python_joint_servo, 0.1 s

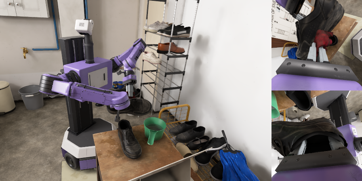R joints 124 46 51 89 22 -111 -70, 433 -160 771, -53 61 -59, -74 -68 -3, 74. L joints 137 27 66 116 95 49 -39, 442 -54 796, 39 -47 -80, -81 24 -54, 11. Torso joints 419. Base. Camera 951 -834 1277, -46 77 -43, 84 54 6
right.servo_j([2.162, 0.810, 0.898, 1.552, 0.391, -1.933, -1.220])
right.gripper.move(0.074)
left.servo_j([2.399, 0.468, 1.150, 2.023, 1.655, 0.858, -0.682])
left.gripper.move(0.011)
torso.move(0.419)
base.move(0.000, 0.000, 0.000)

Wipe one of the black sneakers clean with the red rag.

right.servo_j([2.153, 0.806, 0.904, 1.546, 0.417, -1.960, -1.225])
right.gripper.move(0.094)
left.servo_j([2.342, 0.583, 1.095, 1.930, 1.699, 0.890, -0.938])
left.gripper.move(0.006)
